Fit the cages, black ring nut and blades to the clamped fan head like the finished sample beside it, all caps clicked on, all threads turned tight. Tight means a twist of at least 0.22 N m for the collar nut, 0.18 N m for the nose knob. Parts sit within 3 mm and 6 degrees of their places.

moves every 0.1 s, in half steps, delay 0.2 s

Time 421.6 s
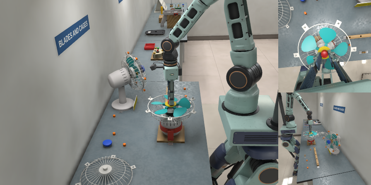C528 R528662538500600500519500598028e579527508

R498502504501606502500
R498502504501606502500
R498502504501606502500
R499502503501610502500
R500502504501608502500
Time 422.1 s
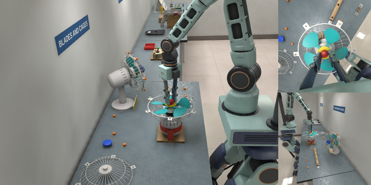C528 R528662538501600500593500536028e578527507

R500502504501608502500
R500502504501608502500
R500502504501608502500
R500502504501610502500e503500501
R502502503501606502500
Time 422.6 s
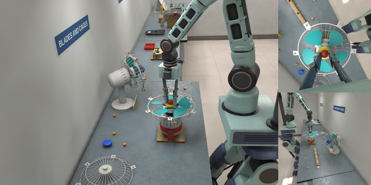C528 R527662538500600499580499440028e577527506

R502502503501608502500
R502502503502608499500
R502502503502608499500
R501502502502586499500
R501502502501554502500
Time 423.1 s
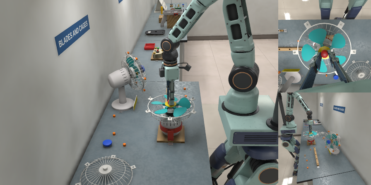C528 R527662538500600499492499400028e577527505

R501502502500532500500
R501502502500524500500
R501502502500524500500e485500483
R501502502500524500500e477502469
R501502502502524499500e474504464
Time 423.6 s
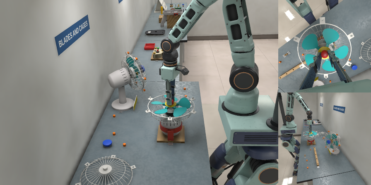C528 R528662538500600500452500412028e576527503

R501502502502524499500e473506465
R501502502502524499500e472508463
R501500502502522499500e474508467
R501500502500514500500
hold
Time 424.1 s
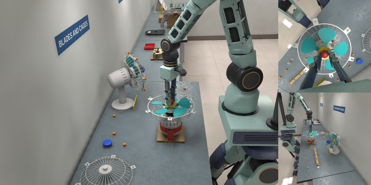C528 R528662538500600500435500424027e569529494

hold
R501500502502504499515
hold
R501500502500502500500
hold
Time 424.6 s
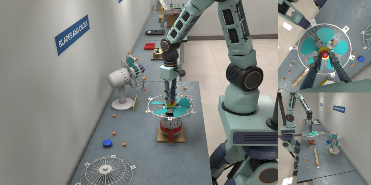C528 R528662538500600500432500427032e569529493

R500494500500496500500
R497470499500480500500e526494494
R487452489500460500500e541490495
R458462460499440498500e524494493
R428484436499426498503e488504484
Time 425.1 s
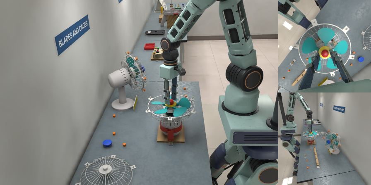C528 R527658538499600500439500420042e574527493

R409500421502422499500
R403506413500422500500
R403508411500420500500
R404510415498422501500
R404508415498422501500
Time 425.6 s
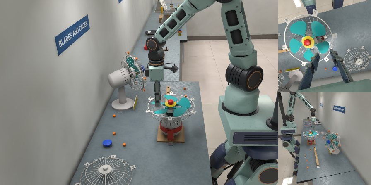C528 R506655519501600501505501400045e565531486

R404510415498422501500
R406516416498422501500
R407526418498420501500
R410542423498418501500
R412556424498414501500
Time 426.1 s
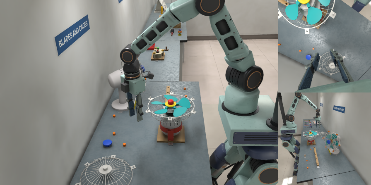C528 R480658496501600501571500430045e549540478

R421570433499416503500
R425584435499416503500
R432592443499420503500
R440592449498426501500
R455576464498442501500
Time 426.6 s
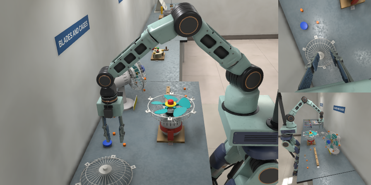C528 R459676476501600501600499502045e528559475

R469552474498460504500
R484526489498480504500
hold
hold
hold
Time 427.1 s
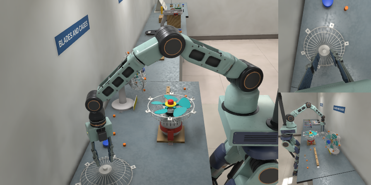C528 R450691468500600500591500541045e521570475

hold
R498518501
R498536501
R500544500
R500536500500500500460
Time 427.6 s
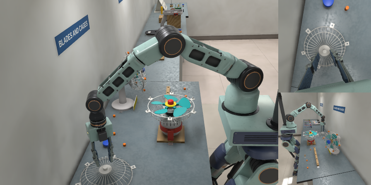C528 R450693469500600500592500540045e519572475

R500522500500500500460
R498506501501500502460
R500498500501500502461
hold
hold
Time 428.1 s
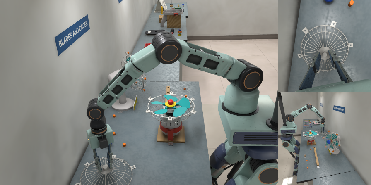C528 R450700469500600500592500540020e518575475

R500496500
R500482500
R501462502
R510444508
R520430518
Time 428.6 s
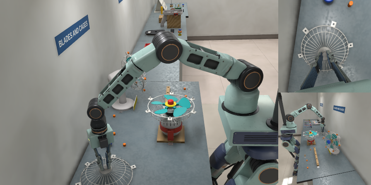C528 R450697469500600500592500540018e519572475

R532410530
R543398537
R547394540
R549394543
R554402549
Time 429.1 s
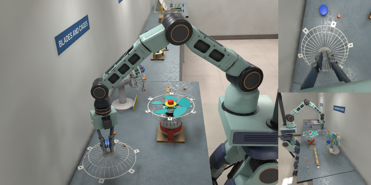C528 R458675476499600500592501540018e533553480

R563412556
R573422566501498497500
R582436572
R588456578
R592472581
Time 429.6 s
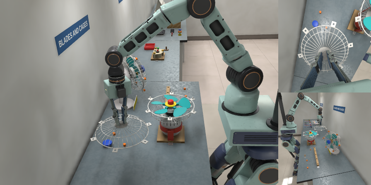C528 R474651491499600500591501541018e554536488

R593484582
R591490583
R593492582
R594490584
R593490582
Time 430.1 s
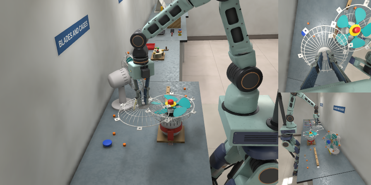C528 R499645513499600500591501541018e574527496

R592492581
R584494576502498499500
R573498566
R547514544
R522528522
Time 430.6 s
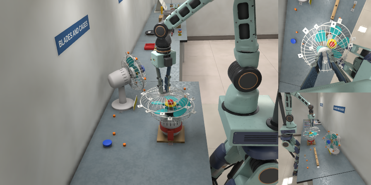C528 R523643534498600499591502542018e590525499

R504522507
hold
hold
hold
R499512498
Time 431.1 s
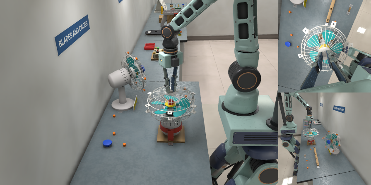C528 R528647538499600500591501542018e588525500

R499526498
R500528500
R500522500
R502520499
R500518500
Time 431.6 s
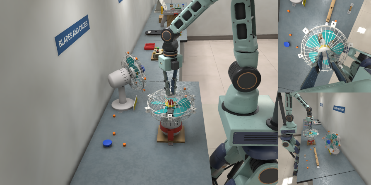C528 R528652538499600500591501542018e583526500

R500512500
hold
hold
R500504500500500500516
hold
hold
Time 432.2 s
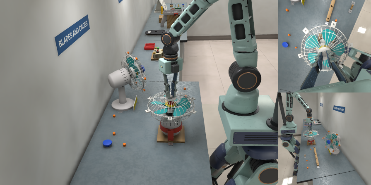C528 R528654538499600500591501542018e582526500

hold
hold
hold
R496488500
R489464502502498499500
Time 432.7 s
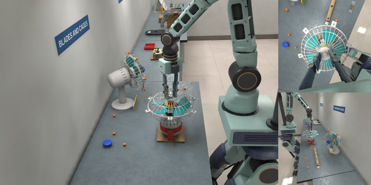C528 R528655538499600500591501542034e581526500

R460460503502492499506
R416480507500482500500
R381500510499474498500
R370508512499472498500
R372508511500472500500
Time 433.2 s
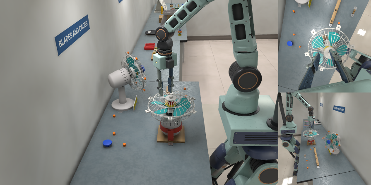C528 R515648539500600500586500550040e572528501

R370508512499470503500
R374520511499470503500
R380538513501468502500
R390564511501466502500
R412590508499468503500
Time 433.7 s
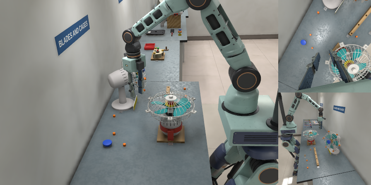C528 R480652542501600500569500572040e544542506

R432606507500470504500
R446618506502470503500
R452622505501470502500
R455622506499472503500
R462610506499476503500
